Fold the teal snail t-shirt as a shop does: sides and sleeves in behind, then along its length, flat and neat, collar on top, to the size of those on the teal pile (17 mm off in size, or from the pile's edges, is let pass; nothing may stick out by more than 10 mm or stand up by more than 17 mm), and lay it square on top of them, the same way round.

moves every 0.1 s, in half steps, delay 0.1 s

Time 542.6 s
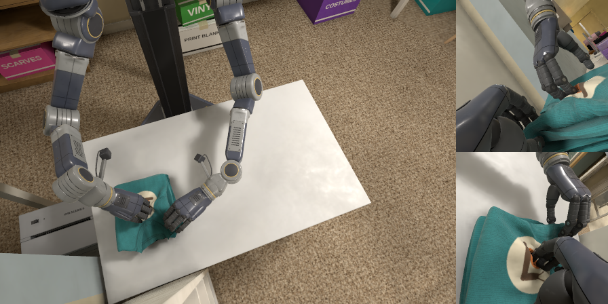C568 R430712287477597501596522482070t515504624i521589625m504589625r488590622l473588609e377687346 L462714277446571454554571546019t515471624i521437625m504436625r488437621l473434609e520692385

L498494501t500502500
L498496501r500498500
hold
Ri500499500 L501498502
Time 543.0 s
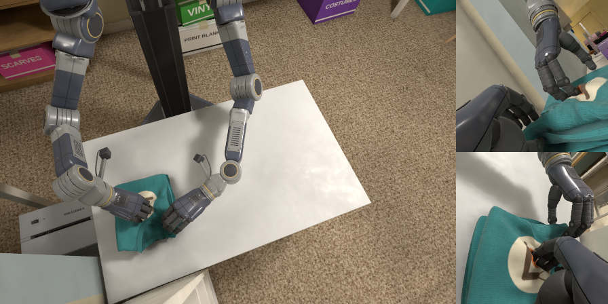C568 R430712288477597502596522481070t515504624i521590625m504589625r488590622l473588609e376687346 L461714276446571454554571546025t515473624i521433625m504433625r488433621l473431609e520692385

L502498499
L503498498500498500500
L504498495500496500500
L504498492500496500500
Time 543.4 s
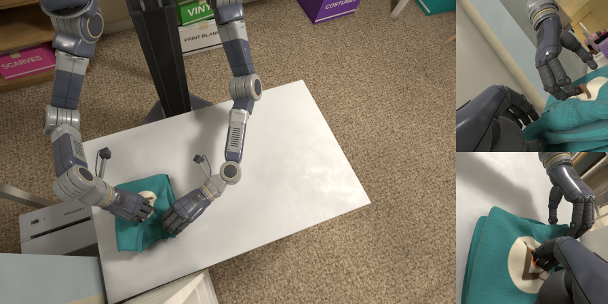C568 R430713288477597502596522482070t515504624i521589625m504589625r488590622l473588609e376687346 L462714276446571454553571546025t515473624i521433625m504432625r488433621l473430609e519692385

L506496491500496500500
L506496491500494500500
L505498489500494500500
L505500489500494500500
